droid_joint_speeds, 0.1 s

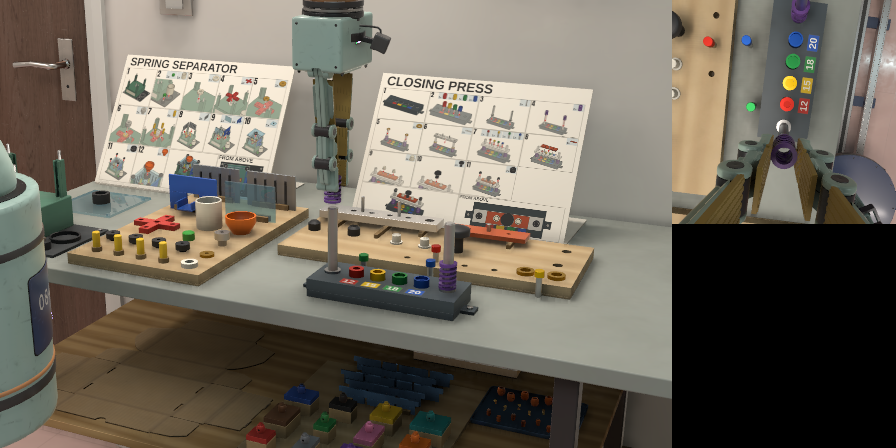R joints -9 26 131 0 23 40, 573 83 193, 0 0 -100, -52 -85 0, 25. Torso joints 152. Base. Camera 387 -1381 579, 12 94 -30, 99 -13 0

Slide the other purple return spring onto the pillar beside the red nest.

[0.01, 0.05, 0.03, 0.00, -0.09, -0.01, 0.90, 0.000, 0.000, 0.000, 0.00]
